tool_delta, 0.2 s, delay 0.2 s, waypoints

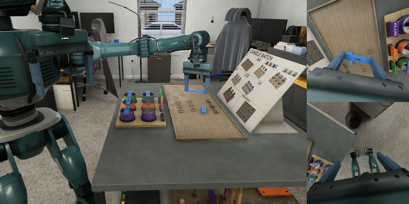R -203 155 481, 0 100 0, -69 0 -73, 110. L 183 299 858, 2 100 1, -88 1 47, 75. Base. Camera 430, 0 38 92, 100 0 0

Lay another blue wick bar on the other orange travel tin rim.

R500500500500500500500 L520584493499501556490 B500500500
